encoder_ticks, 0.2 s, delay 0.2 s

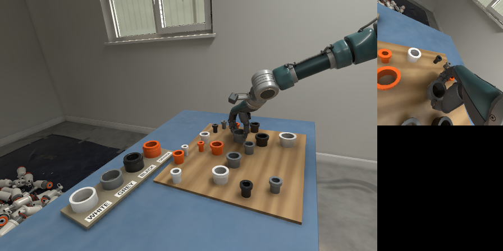R joints 58 103 -81 99 55 -47 71, 376 -627 46, 0 0 -100, 59 -81 0, 50, tips 15 14 124, 24 79 125, 6 79 125, -10 40 58, -21 40 53. Torso joints 634. Base. Camera 376 125 406, 23 -89 -40, -97 -22 -9
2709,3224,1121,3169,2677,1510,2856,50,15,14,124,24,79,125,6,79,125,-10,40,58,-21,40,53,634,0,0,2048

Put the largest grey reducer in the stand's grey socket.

2722,3241,1172,3188,2716,1456,2811,35,16,27,122,23,71,125,6,72,124,-10,41,57,-21,41,52,634,0,0,2048
